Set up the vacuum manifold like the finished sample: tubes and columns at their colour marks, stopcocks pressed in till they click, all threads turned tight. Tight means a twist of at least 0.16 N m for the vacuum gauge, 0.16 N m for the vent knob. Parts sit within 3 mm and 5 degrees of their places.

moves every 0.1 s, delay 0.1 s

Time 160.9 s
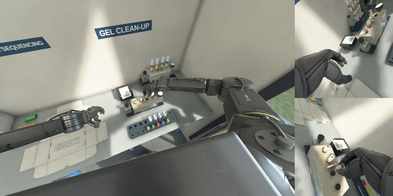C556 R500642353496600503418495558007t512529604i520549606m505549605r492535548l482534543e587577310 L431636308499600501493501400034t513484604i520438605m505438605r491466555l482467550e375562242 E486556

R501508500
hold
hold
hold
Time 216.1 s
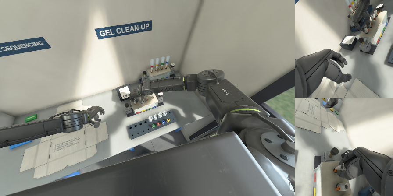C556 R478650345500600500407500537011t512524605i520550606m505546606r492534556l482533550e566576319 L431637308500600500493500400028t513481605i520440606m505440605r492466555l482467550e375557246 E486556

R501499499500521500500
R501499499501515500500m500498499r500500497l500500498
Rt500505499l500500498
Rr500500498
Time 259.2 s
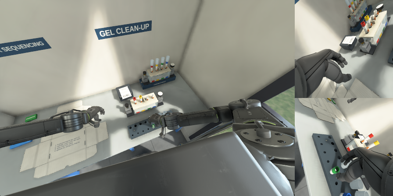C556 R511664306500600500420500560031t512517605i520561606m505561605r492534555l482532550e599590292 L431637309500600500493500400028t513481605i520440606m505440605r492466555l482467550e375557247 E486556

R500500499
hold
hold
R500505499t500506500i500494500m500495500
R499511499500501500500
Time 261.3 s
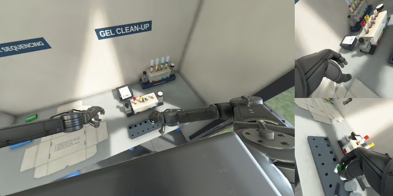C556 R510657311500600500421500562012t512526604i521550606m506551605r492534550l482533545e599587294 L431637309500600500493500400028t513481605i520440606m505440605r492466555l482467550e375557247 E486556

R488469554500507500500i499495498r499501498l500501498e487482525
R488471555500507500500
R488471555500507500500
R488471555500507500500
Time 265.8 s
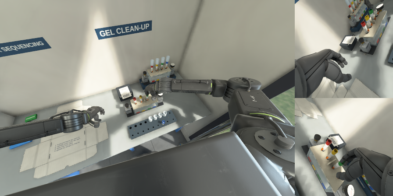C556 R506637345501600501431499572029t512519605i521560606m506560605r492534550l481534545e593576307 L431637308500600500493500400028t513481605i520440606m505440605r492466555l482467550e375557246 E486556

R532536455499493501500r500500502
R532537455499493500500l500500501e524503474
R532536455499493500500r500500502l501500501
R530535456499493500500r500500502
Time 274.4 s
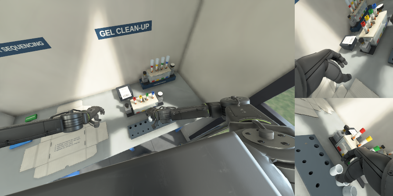C556 R506662318500600500434500575040t512513605i520566606m505566605r492534555l482533550e593592297 L431637309500600500493500400028t513481605i520440606m505440605r492466555l482467550e375557247 E486556

R501511501500499501500
R501514500i500493500m500495500
R501513500t500506500i500493500m500495500
R501509499t500505500i500493500m500495500
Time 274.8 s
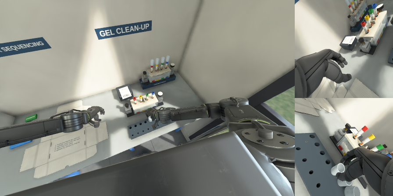C556 R506666318500600500433500575029t512518605i520559606m505560605r492534555l482533550e592593296 L431637309500600500493500400028t513481605i520440606m505440605r492466555l482467550e375557247 E486556

Rt500506500i500493500m500495500
R500501499t500501499i499498499m500495500
Rt500502499i499496499m501499500
Rt501508498i499495498m500498499
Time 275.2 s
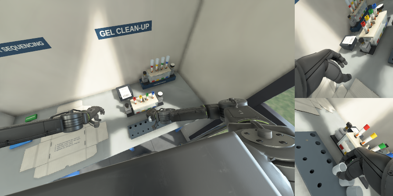C556 R506667319500600500433500575023t512520605i520555606m505556606r492534555l482533550e592594296 L431637309500600500493500400028t513481605i520440606m505440605r492466555l482467550e375557247 E486556

Rt501512498i499494499m500498499r500500498l500500498
Rt501510498
R501498499m500498499r500500497l501500498
R501486500l501500498
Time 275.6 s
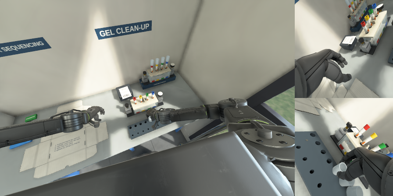C556 R506667318500600500433500575021t512521605i520555606m505556605r492534553l482533548e592594296 L431637309500600500493500400028t513481605i520440606m505440605r492466555l482467550e375557247 E486556

R500472500t501508498r500500498e505487507
R498457502e506481511
R495448504m500497499r500500498l500500498e504478514
R487445511t501509498i499493498m500496499e497479518
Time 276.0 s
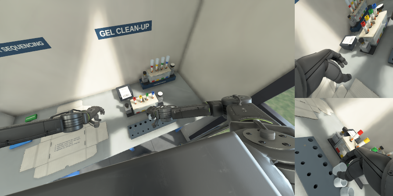C556 R505655319500600500433500575021t512521604i520555606m505556605r492534551l483533546e594588299 L431637309500600500493500400028t513481605i520440606m505440605r492466555l482467550e375557247 E486556

R479447519t502510498r500501498e487482522
R470454526500500500500t502511498r500501498l500501499e477485526
R465460531l500501499e470487528
R462464534r500501498l500501499
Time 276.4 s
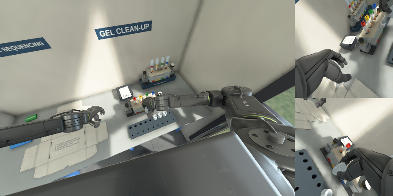C556 R496639328500600500434500575021t512521605i520555606m505556605r492535549l482534545e587583307 L431637309500600500493500400028t513481605i520440606m505440605r492466555l482467550e375557247 E486556

R462465535501500501500l500501499
R464468533
R467471530
R473478524
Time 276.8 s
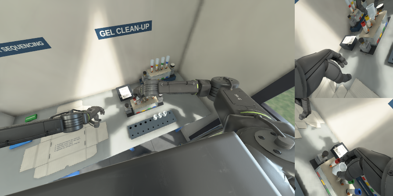C556 R484628339499600500434499575021t512521605i520555606m505556605r492535548l482535544e576579315 L431637308500600500493500400028t513481605i520440606m505440605r492466555l482467550e375557246 E486556

R480485518
R489496510
R496503504
R500505501
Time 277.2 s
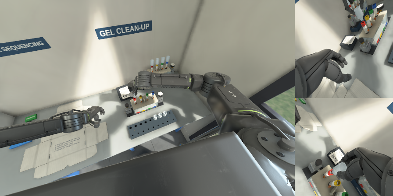C556 R478625344499600500434499575021t512521605i520555606m505556605r492535548l482535544e570578317 L431637308500600500493500400028t513481605i520440606m505440605r492466555l482467550e375557246 E486556

hold
hold
hold
hold
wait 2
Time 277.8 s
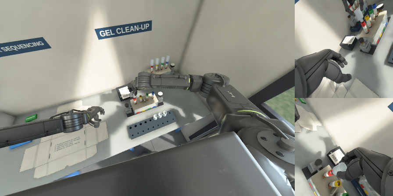C556 R478626345499600501434499575021t512521605i520555606m505556605r492535548l482535544e570578317 L431637308500600500493500400028t513481605i520440606m505440605r492466555l482467550e375557246 E486556

R502499498
hold
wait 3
R501501499499500501500
R501502499
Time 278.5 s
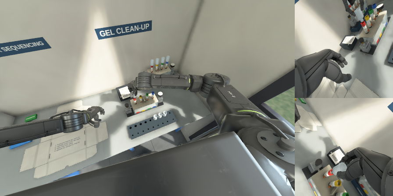C556 R478626344499600501434499575021t512521605i520555606m505556605r492535548l482535544e570578317 L431637308500600500493500400028t513481605i520440606m505440605r492466555l482467550e375557246 E486556

R501504498
R501505498
R501507499
R501507499
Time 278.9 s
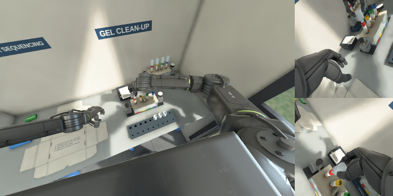C556 R478627344498600500434499575021t512521605i520555606m505556605r492535548l482535544e570579317 L431637308500600500493500400028t513481605i520440606m505440605r492466555l482467550e375557246 E486556

R501507499e499500500
R501506499
R501506499
R501506499
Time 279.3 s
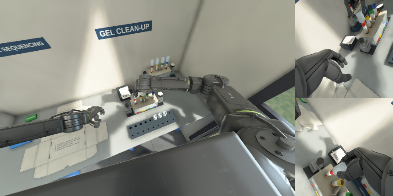C556 R479630344498600500434499575021t512521605i520555606m505556605r492535548l482535544e570580316 L431637308500600500493500400028t513481605i520440606m505440605r492466555l482467550e375557246 E486556

R501505499
hold
R501502499
R501499499
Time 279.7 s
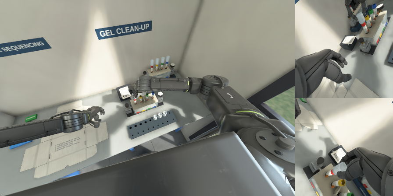C556 R478631344498600500434499575021t512521605i520555606m505556605r492535548l482535544e570580316 L431637309500600500493500400028t513481605i520440606m505440605r492466555l482467550e375557247 E486556

hold
hold
hold
R501500499
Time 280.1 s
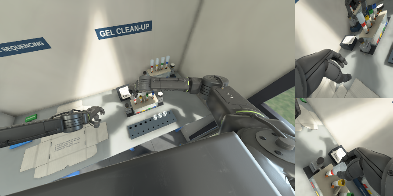C556 R478631344498600500434499575021t512521605i520555606m505556605r492535548l482535544e570580316 L431637308500600500493500400028t513481605i520440606m505440605r492466555l482467550e375557246 E486556

hold
hold
hold
R501499499t501508498i499495498l500500499
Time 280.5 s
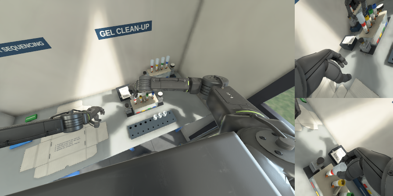C556 R478631344498600500434499575021t512521605i520555606m505556605r492535548l482535544e570580316 L431637308500600500493500400028t513481605i520440606m505440605r492466555l482467550e375557246 E486556

Rt500503499i500498499m500499499
Rt500499500i500501500m500501500l500500501
R501497499t500499500l500500501
R502486499t500499500i500502500m500502500
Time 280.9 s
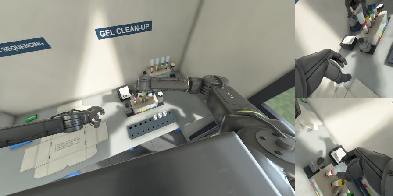C556 R479631344498600500434499575024t512520605i521556606m505557605r492535547l482535544e570580316 L431637308500600500493500400028t513481605i520440606m505440605r492466555l482467550e375557246 E486556

R504475497t500498500i500502500m500503500
R516476490t500495500i500506500m500505500r500500501
R530487481t501493500i499510500m500508500r500499503l500500502
R542503475i499508500l501499504
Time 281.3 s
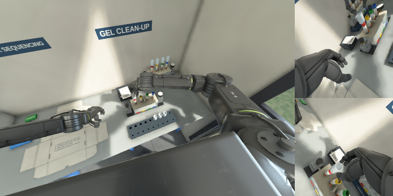C556 R481624342498600500434499575031t512517605i521560606m505561605r492535548l481535544e572578316 L431637308500600500493500400028t513481605i520440606m505440605r492466555l482467550e376557246 E486556

R547516472r500499506
R549525470t500499500l500500502
R548529470500500499500l500500501e542501473
R547531470l500500501
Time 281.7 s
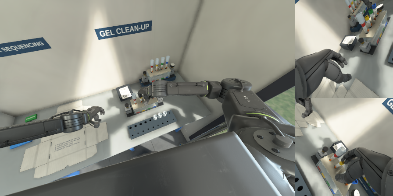C556 R499631332498600500434498575041t513512605i520566606m505566605r492534554l482534548e590579307 L431637308500600500493500400028t513481605i520440606m505440605r492466555l482467550e375557246 E486556

R545533472i500499500r500500501l501499502
R539539475499500499500l500500501
R531546480l500500501
R520551487l500500501
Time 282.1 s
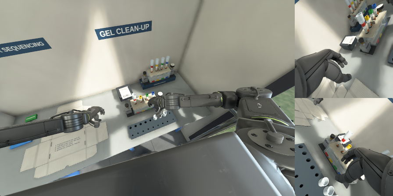C556 R511642324499600500434499575040t513512605i520566606m505566605r492534555l482533549e600579299 L431637309500600500493500400028t513481605i520440606m505440605r492466555l482467550e375557247 E486556

R511551493500500499500
R504544496
R501533498
R501520499
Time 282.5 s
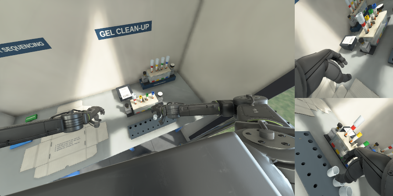C556 R515660322500600500434500575040t513512605i520565606m505566605r492534555l482533550e600587294 L431637309500600500493500400028t513481605i520440606m505440605r492466555l482467550e375557247 E486556

hold
hold
hold
R500499499
hold
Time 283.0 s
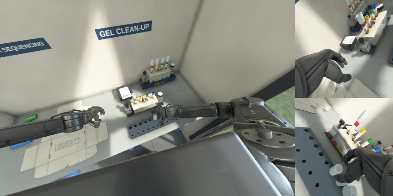C556 R515662322500600500434500575040t513512605i520565606m505566605r492534555l482533550e599588294 L431637309500600500493500400028t513481605i520440606m505440605r492466555l482467550e375557247 E486556

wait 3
R500499499
hold
hold
R500505500t500505500i500494500m500495500e496501503
R499511500e495504503
R500514499t500505500i500493500m500495500
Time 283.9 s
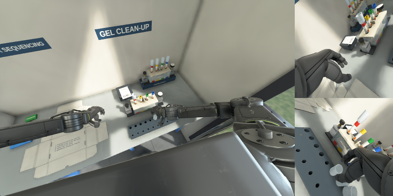C556 R515664322500600500434500575033t513516605i520561606m505562605r492534555l482533550e599588294 L431637309500600500493500400028t513481605i520440606m505440605r492466555l482467550e375557247 E486556

R500513499t500505500i500493500m500495500
R501509499t500505500i500493500m500495500
Rt500505500i500493500m500495500
R500501499t500501499i500498499m500495500
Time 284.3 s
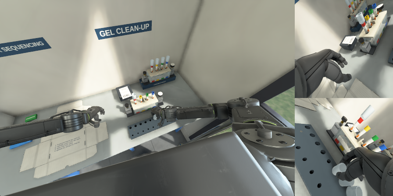C556 R515667322500600500434500575024t513519605i520555606m505557605r492534555l482533550e598589294 L431637309500600500493500400028t513481605i520440606m505440605r492466555l482467550e375557247 E486556

Rm500495500
Rt500504499i500495499m500499500
Rt501509499i499493499m500499499l500500499
Rt501510499r500500497l500500498
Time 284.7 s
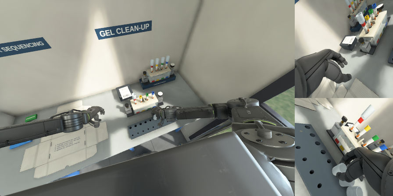C556 R515667322500600500434500575022t512519604i520554606m505555606r492534555l482533550e598590294 L431637309500600500493500400028t513481605i520440606m505440605r492466555l482467550e375557247 E486556

R501498499m500498499
R501487499l501500498
R500473500r500500498l501500498
R498457502t501509498m500497499r500500498
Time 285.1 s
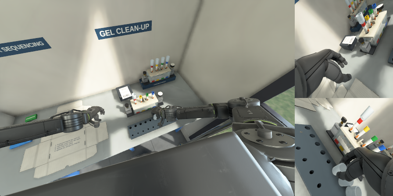C556 R515665322500600500434500575021t512520605i520554606m505555605r492534552l482533548e598589294 L431637309500600500493500400028t513481605i520440606m505440605r492466555l482467550e375557247 E486556

R495448504r500500498l500500498
R488445511t501510498i499493498r499500498l500500498e499478516
R480447519t501511498i499492498m500496499e490481522
R472454527r500501498l500501498e480486527
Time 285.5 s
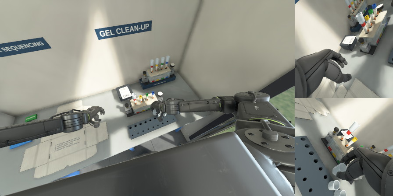C556 R512648325499600500434499575021t512520605i520554606m505555605r492534550l482533545e600583297 L431637309500600500493500400028t513481605i520440606m505440605r492466555l482467550e375557247 E486556

R467460532e473489529
R464464535t502511497
R463465536
R465467534r499501499l500501499
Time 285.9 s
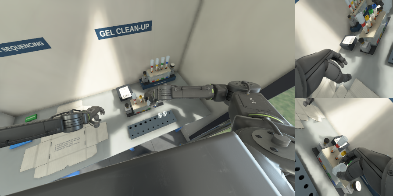C556 R501634336500600500434500575021t512520605i521553606m505555605r492535548l482534544e593578306 L431637309500600500493500400028t513481605i520440606m505440605r492466555l482467550e375557247 E486556

R468470531
R474478525
R481485519
R490496511
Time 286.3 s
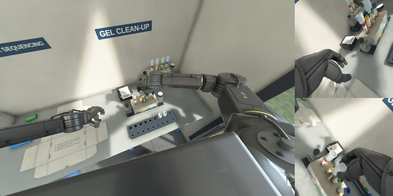C556 R490625347500600500434500575021t512520604i521553606m505555605r491535547l482535543e580575315 L431637308500600500493500400028t513481605i520440606m505440605r492466555l482467550e375557246 E486556

R496503504
R500505500
hold
R501501499
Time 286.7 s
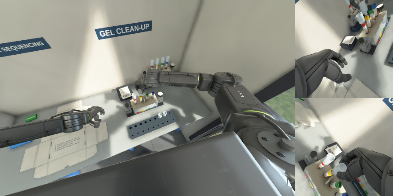C556 R489626349500600500434500575021t512520604i521553606m505555605r491535547l482535543e578576315 L431637308500600500493500400028t513481605i520440606m505440605r492466555l482467550e375557246 E486556

hold
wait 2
R501500499500500502500t503511498m500496498r500501499
R501502499500500504500
R501503499499500505500
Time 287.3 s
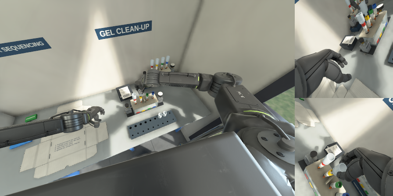C556 R489626349499600500434499575021t513520605i521553606m505555605r491536547l482535543e579576315 L431637308500600500493500400028t513481605i520440606m505440605r492466555l482467550e375557246 E486556

R501505499
R501506499
R501507499
R500507499
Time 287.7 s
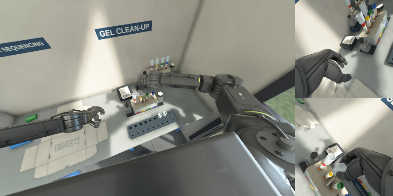C556 R488628349495600499434497575021t514520605i521553606m505554605r491536547l482535543e580577314 L431637308500600500493500400028t513481605i520440606m505440605r492466555l482467550e375557246 E486556

R500507499
R501506499
R501506499
R501506499
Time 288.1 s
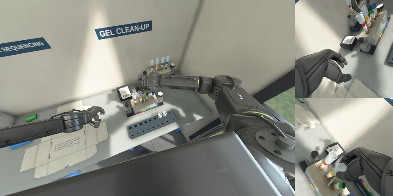C556 R488630349495600499434497575021t514520605i521553606m505554605r491536547l482535543e580579313 L431637308500600500493500400028t513481605i520440606m505440605r492466555l482467550e375557246 E486556

hold
R501499499t500511498m500497499
hold
hold
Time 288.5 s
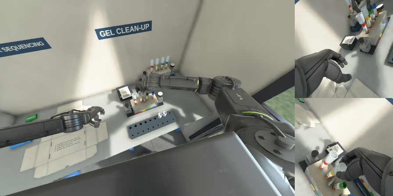C556 R488631349495600499434497575021t513520605i521553606m505554605r491536547l482535543e579579314 L431637309500600500493500400028t513481605i520440606m505440605r492466555l482467550e375557247 E486556

hold
hold
hold
Rt502510498m500497499
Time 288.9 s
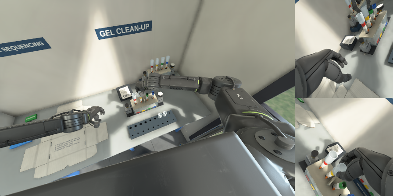C556 R488631349495600499434497575021t512520605i521553606m505555605r491536547l482535543e580579313 L431637308500600500493500400028t513481605i520440606m505440605r492466555l482467550e375557246 E486556

R500499499t501504499i499497499m500499499
Rt500499500i500501500m500501500
R501497499
R501486498t500499500i500502500m500502500
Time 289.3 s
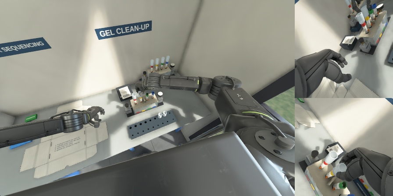C556 R488631349495600499434497575023t513519605i520554606m505556605r491536547l482535543e579579313 L431637308500600500493500400028t513481605i520440606m505440605r492466555l482467550e375557246 E486556

R504475497t500498500i500502500m500502500
R516476489t500496500i500504500m500504500
R529486481500500499500t500492500i500512499m500509500r500499504l500498502
R540504473t500495500i499510499r500499503l500499502
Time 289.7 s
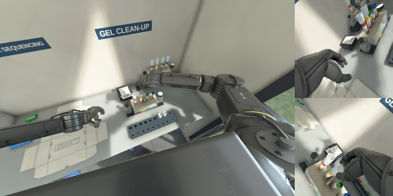C556 R490625348495600499434497575027t512517605i521557606m505558605r491536547l482535543e582576313 L431637308500600500493500400028t513481605i520440606m505440605r492466555l482467550e375557246 E486556

R545517470500500498500r500498506l500498505
R547525469500500498500t500500499r500500503
R547528469500500498500t500501500i500499500r500501503l500500502
R546530470500500498500i500499500r500500502l501500501
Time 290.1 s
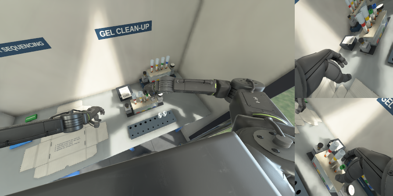C556 R504628338497600500434498575041t512512605i520566605m505566605r491534552l482533547e595576305 L431637308500600500493500400028t513481605i520440606m505440605r492466555l482467550e375557246 E486556

R544533471500500498500r500500502l501500501
R537540474500500498500l501499502e522500475
R530546479r500500501l500500501e513505481
R519551486r500499501l500500501
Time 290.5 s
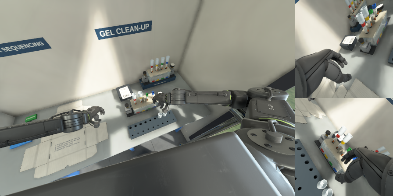C556 R519640329499600500434499575040t512513605i520566605m505566605r492535554l482533549e606575295 L431637309500600500493500400028t513481605i520440606m505440605r492466555l482467550e375557247 E486556

R510551492500500499500
R504543496
R501533498
R501519499
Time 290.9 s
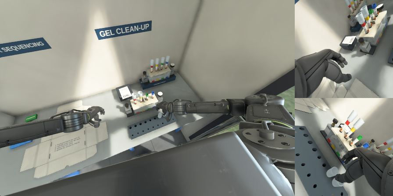C556 R524659325500600500434500575040t512513605i520566605m505566605r492534555l482533550e605582291 L431637309500600500493500400028t513481605i520440606m505440605r492466555l482467550e375557247 E486556

hold
hold
R500500499
hold
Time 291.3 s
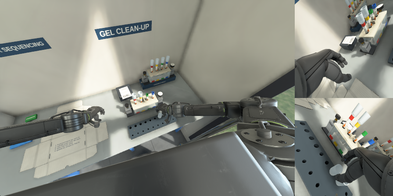C556 R524662325500600500434500575040t512513605i520566605m505566605r492534555l482533550e605583291 L431637309500600500493500400028t513481605i520440606m505440605r492466555l482467550e375557247 E486556

hold
R500505500t500506500i500495500m500495500
R499510500
R500514499i500495500
R500513499t500505500i500495500m500496500
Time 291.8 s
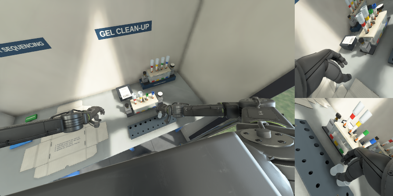C556 R524665326500600500434500575031t512518605i520561605m505562605r492534555l482533550e604584291 L431637309500600500493500400028t513481605i520440606m505440605r492466555l482467550e375557247 E486556

R500509499t500505500i500495500m500496501
Rt500505500i500495500m500496501
Ri500494500m500495500
Rt500500499i500500499m500494500
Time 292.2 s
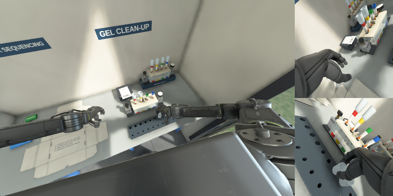C556 R524668326500600500434500575023t512521605i520557606m505558606r492534555l482533550e603586291 L431637309500600500493500400028t513481605i520440606m505440605r492466555l482467550e375557247 E486556

Rt500504499i500498499m500498499
Rt501510498i500496499m500497499r500500499l500500499
Rt501511498r500500497l501500498
R500497499m500497499
